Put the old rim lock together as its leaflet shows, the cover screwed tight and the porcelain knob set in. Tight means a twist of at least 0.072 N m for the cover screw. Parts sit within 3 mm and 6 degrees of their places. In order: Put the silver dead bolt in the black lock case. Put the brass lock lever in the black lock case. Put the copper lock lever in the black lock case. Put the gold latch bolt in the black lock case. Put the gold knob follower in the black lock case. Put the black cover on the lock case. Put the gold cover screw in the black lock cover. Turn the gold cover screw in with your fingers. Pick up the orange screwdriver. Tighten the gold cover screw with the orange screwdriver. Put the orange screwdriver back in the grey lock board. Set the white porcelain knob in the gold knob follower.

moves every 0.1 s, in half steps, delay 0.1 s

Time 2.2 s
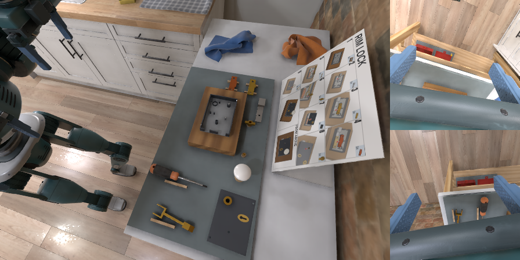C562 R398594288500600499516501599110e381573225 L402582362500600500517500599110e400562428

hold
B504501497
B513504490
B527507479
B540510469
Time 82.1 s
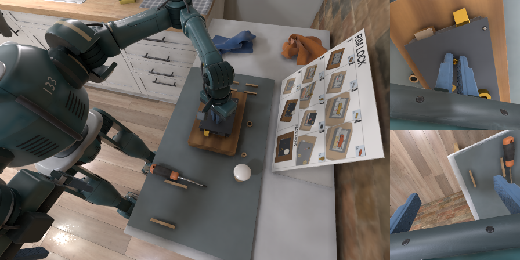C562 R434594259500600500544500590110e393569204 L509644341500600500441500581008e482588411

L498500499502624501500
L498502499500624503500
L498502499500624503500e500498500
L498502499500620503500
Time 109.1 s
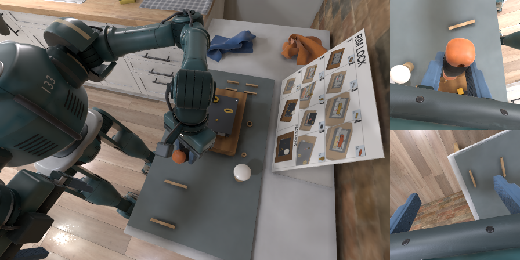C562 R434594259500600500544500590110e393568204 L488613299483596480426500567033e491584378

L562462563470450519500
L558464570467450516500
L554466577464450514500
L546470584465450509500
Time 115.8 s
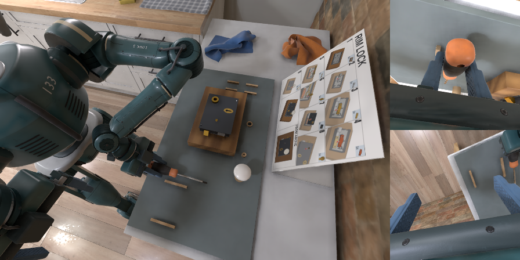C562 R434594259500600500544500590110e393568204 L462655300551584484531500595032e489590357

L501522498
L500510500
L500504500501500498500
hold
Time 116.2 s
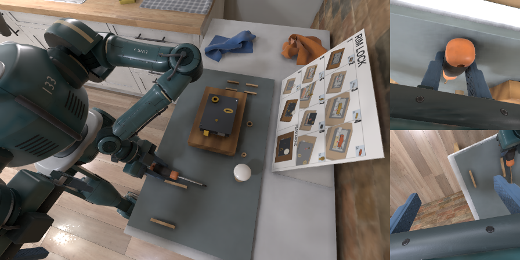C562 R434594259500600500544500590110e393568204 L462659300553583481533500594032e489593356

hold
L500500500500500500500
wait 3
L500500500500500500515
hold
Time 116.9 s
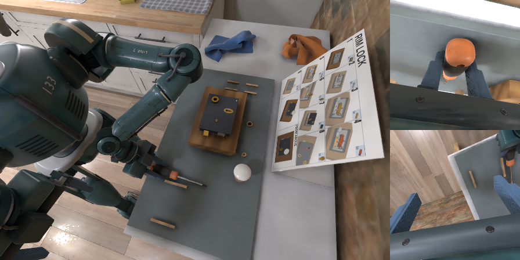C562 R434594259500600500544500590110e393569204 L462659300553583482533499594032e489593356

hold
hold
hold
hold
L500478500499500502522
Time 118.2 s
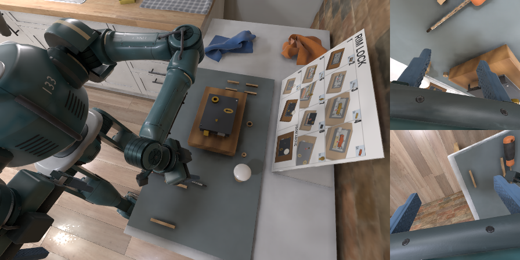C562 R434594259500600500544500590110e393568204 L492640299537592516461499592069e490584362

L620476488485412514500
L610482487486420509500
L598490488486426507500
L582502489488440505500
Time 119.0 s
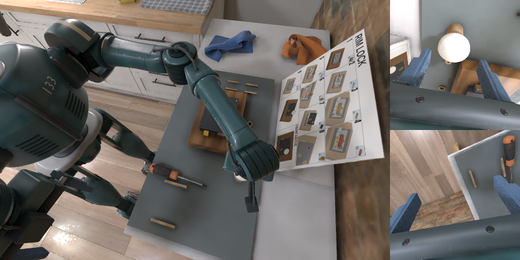C562 R434594259500600500544500590110e393568204 L526638294505598520404499529069e487586349

hold
L503510500500498500500
L503520500
L501532498
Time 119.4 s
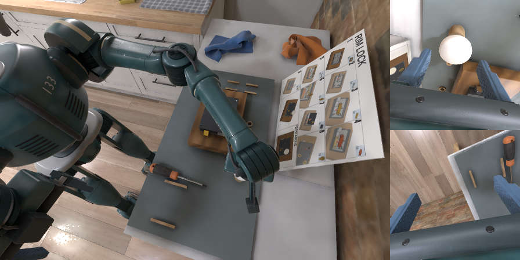C562 R434594259500600500544500590110e393568204 L527640294505598520404499528069e487586348

L501534498
L500530500
L500520500500500497500
L500510500
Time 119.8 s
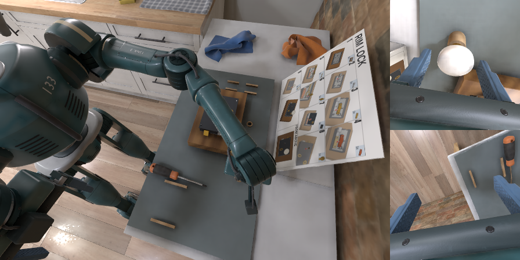C562 R434594259500600500544500590110e393568204 L527646294505598520404500528069e486590348

L500504500
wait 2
L500500500499500502460
L500500500499500502460
L500500500500500500460
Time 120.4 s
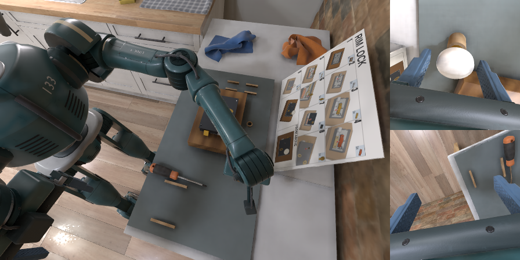C562 R434594259500600500544500590110e393568204 L527647294506598520404500528069e487590348

L500500500500500500460
L500500500500500500460
L500500500500500500490
L500498500500500500490
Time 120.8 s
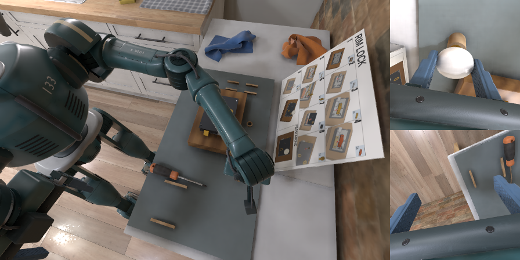C562 R434594259500600500544500590110e393568204 L527647294506598520404500528051e487590348

L500488500500500500490
L500474500
L500464500
L499458502500496500500
L494446516500480500500
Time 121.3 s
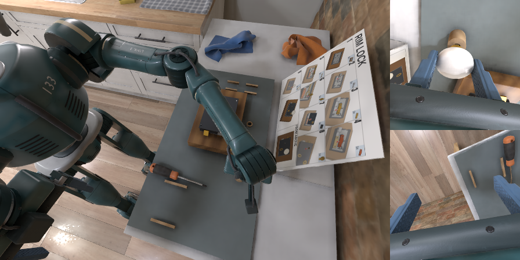C562 R434594259500600500544500590110e393568204 L527643294506598520404500528051e487588348

L488438535500456500500
L484448555500430500500
L479470569500412500500
L478484577500402500500e514482584
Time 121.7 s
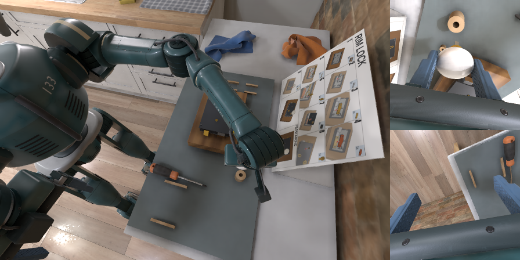C562 R434594259500600500544500590110e393568204 L525632301500598520400500499051e488583355

L477492578500400500500
L476494575500400500500
L478496574500400500500
L478494574499398502500
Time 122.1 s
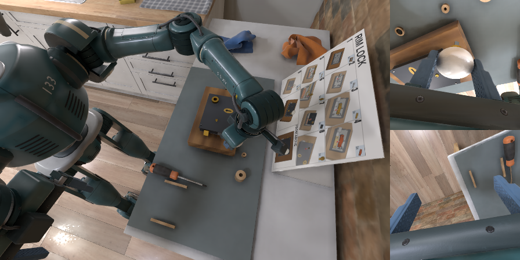C562 R434594259500600500544500590110e393569204 L520629317487598516424501435051e491581373

L478494574499398502500
L479494575500400503500
L481494574502400501500e471500602
L482494572500400500500e464500601
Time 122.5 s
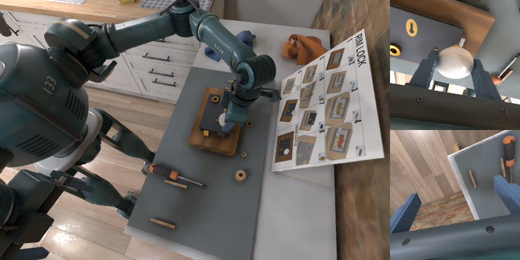C562 R434594259500600500544500590110e393569204 L516628332480598502487500401051e488583394

L483492573500400500500e458498596
L485492575500400500500
L486494573500400500500
L486500570500404500500
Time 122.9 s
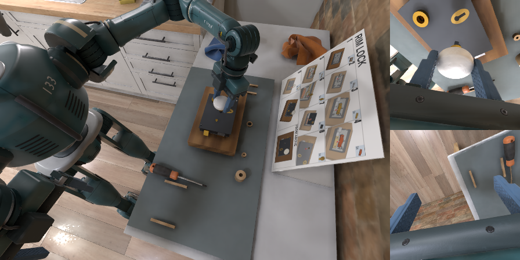C562 R434594259500600500544500590110e393569204 L512627347483598488555500417051e480583415

L487504566500412500500
L490512550502436501500
L495518530502460501500
L497516513502482501500
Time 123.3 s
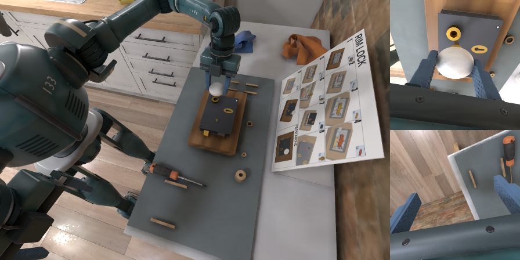C562 R434594259500600500544500590110e393569204 L509628360493598480593499463051e469586430

L499506504500494500500
hold
hold
L500502500
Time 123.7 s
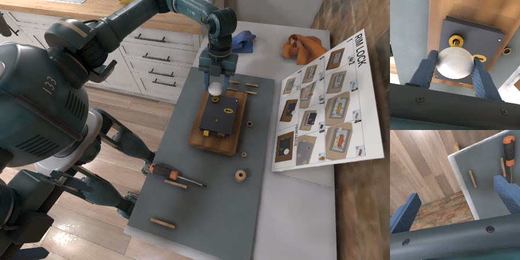C562 R434594259500600500544500590110e393569204 L509630362494598480596500471051e467586431

L497506500
L497510500500498500500
L499510502
L500510500
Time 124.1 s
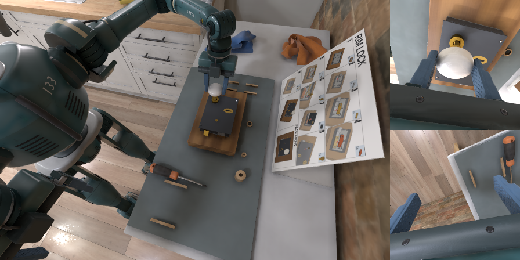C562 R434594259500600500544500590110e393569204 L509631362494598480596500472051e467587432

L500512500
L498512499
L500512500
L500510500
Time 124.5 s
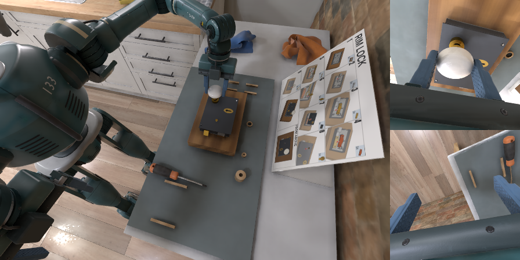C562 R434594259500600500544500590110e393569204 L509634362494598480596500472051e466587432

L500510500
L500510500
L500510500
L500508500
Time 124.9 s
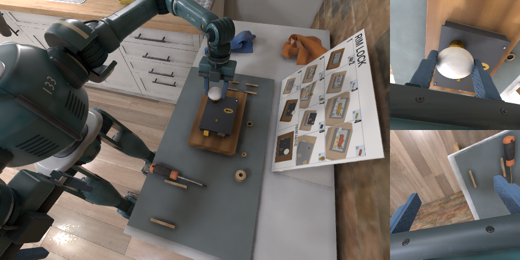C562 R434594259500600500544500590110e393569204 L509636362494598480596500472051e466588432

hold
hold
L500500500
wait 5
L500500500500500500524
hold
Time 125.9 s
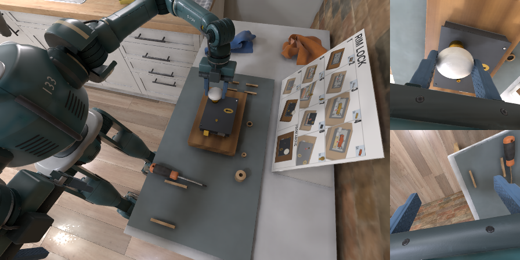C562 R434594259500600500544500590110e393569204 L509636362494598480596500472051e466588432

hold
hold
hold
hold
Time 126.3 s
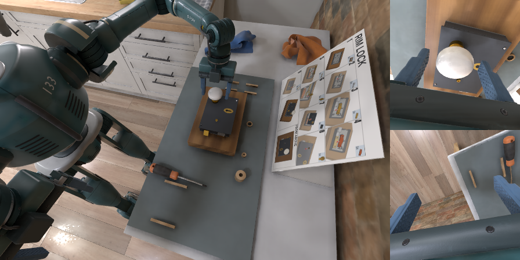C562 R434594259500600500544500590110e393569204 L509636362494598480596500472075e466588432

L500490500
L500470500
L500442506
L501418517
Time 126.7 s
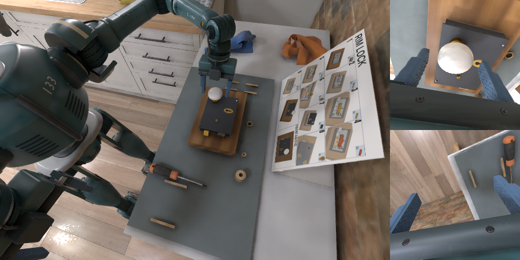C562 R434594259500600500544500590110e393569204 L509632362494598480596500472075e466587432

L500414540
L499432568
L498454575
L500472561
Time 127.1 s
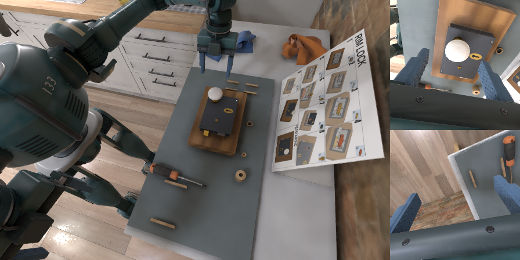C562 R434594259500600500544500590110e393569204 L509617372495598480596499472075e464586434

L501484535
L501494514
hold
hold
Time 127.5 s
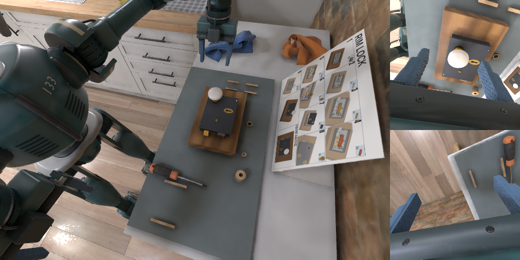C562 R434594259500600500544500590110e393569204 L509614379495598480596500472075e460586437

hold
hold
hold
hold
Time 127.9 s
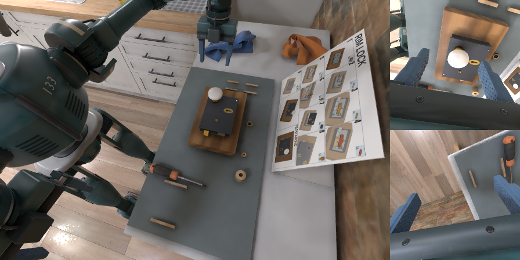C562 R434594259500600500544500590110e393569204 L509614379495598480596500472075e460586437

hold
hold
hold
hold
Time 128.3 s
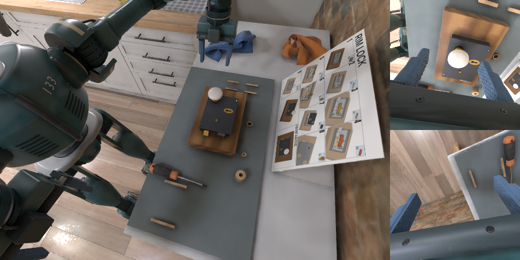C562 R434594259500600500544500590110e393569204 L509614379495598480596500472075e460586437

done
